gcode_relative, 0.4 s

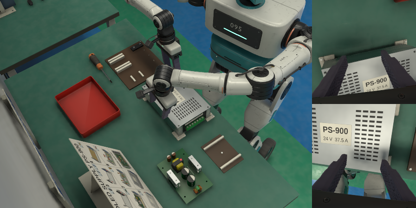R 307 -178 112, 6 18 -98, -32 -93 -19, 72. L 483 -106 117, -7 -23 -97, -25 -94 24, 72. Base. Camera 1035 475 1267, -40 -43 -81, -65 75 -8

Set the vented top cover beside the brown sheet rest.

T1 G91 G1 X-18.6 Y81.6 Z0.3 A2.5 B-1.2 C3.3 S72.1
T2 G91 G1 X-2.6 Y-20.8 Z-6.9 A-0.9 B0.0 C0.0 S71.9
